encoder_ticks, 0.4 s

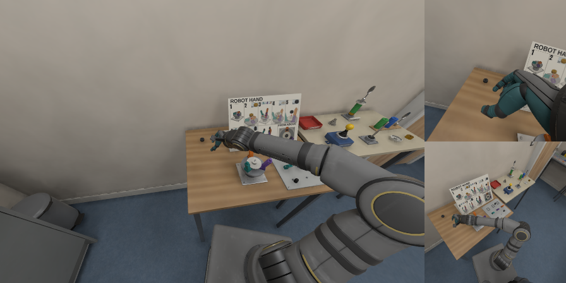R joints 64 31 101 121 121 -25 -102, 448 234 169, -2 51 -86, 100 6 1, 24, tips 13 14 104, 13 65 106, 5 36 62. Torso joints 470. Base. Head 9 46. Camera 19 171 636, 69 11 -72, 15 -99 0
2779,2402,3195,3430,3424,1766,888,24,13,14,104,13,65,106,5,36,62,470,0,0,2048,2149,2568

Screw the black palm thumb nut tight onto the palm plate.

2779,2402,3194,3429,3424,1766,888,25,13,14,104,13,65,106,6,37,62,470,0,17,2048,2149,2568
